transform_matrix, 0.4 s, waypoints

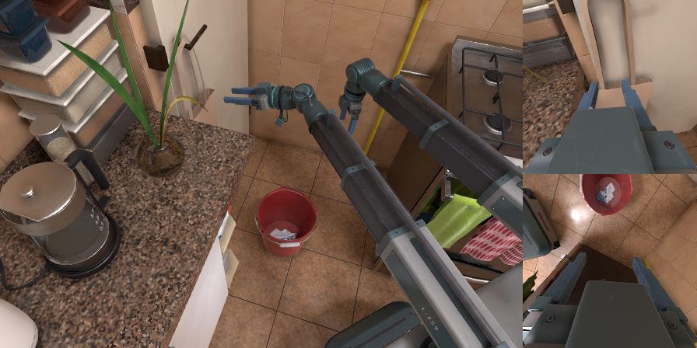R 786 -113 793, -1 -3 -100, 94 -34 0, 80. L 930 253 961, 73 61 -29, 62 -78 -8, 40. Camera 143 570 1717, 52 -28 -81, -46 -89 2
right matrix: 0.339 0.941 -0.007 0.786 0.940 -0.339 -0.031 -0.113 -0.031 0.004 -0.999 0.793; gripper: 0.080
left matrix: 0.276 0.622 0.733 0.930 0.124 -0.779 0.614 0.253 0.953 -0.079 -0.292 0.961; gripper: 0.040

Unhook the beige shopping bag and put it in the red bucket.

right matrix: 0.339 0.941 -0.007 0.786 0.940 -0.339 -0.031 -0.114 -0.031 0.004 -1.000 0.793
left matrix: 0.058 0.704 0.708 0.990 0.042 -0.710 0.703 0.324 0.997 -0.011 -0.071 1.012
